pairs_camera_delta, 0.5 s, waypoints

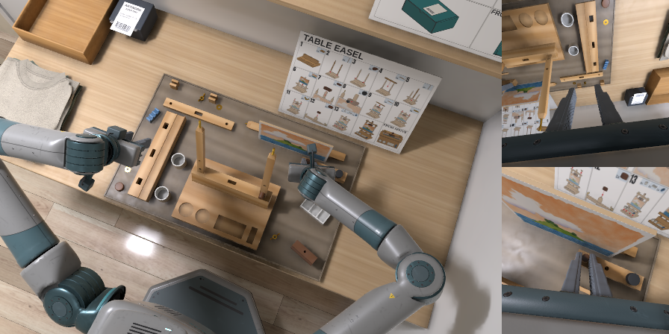R 177 -13 1463, 5 -23 97, 99 10 -3, 14. L -285 -69 1185, 17 -17 97, -93 -35 10, 38. Camera 1455, 0 -28 -96

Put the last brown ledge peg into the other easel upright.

R: position x=+0 y=-5 z=-19 grip=-14 | L: position x=+0 y=+0 z=+0
